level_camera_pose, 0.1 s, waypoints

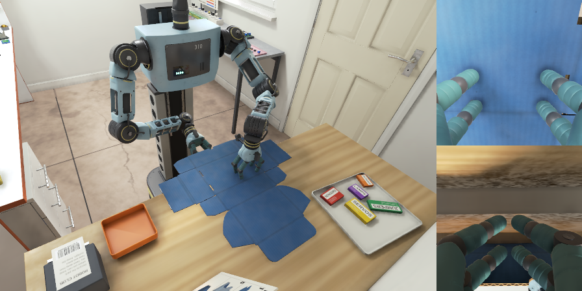R -16 773 792, 51 30 -81, 85 0 53, 4, tips 18 -10 131, 19 10 131, -19 10 131, -19 -10 131. L 153 716 673, 0 100 0, 85 0 53, 60, tips 19 38 131, 19 -38 131, -19 -38 131, -19 38 131. Base. Camera 1513, 4 66 75, 100 -5 0
R496693448551530419585500553004t500500500i500500500m500500500r500500500 L538679418500600500585500553060t500500500i500500500m500500500r500500500 B500500500

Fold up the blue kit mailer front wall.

R496692448551530419585500553004t500499500i500501501 L538681418500600500585500553060t500498500i500499500m500498500r500500501
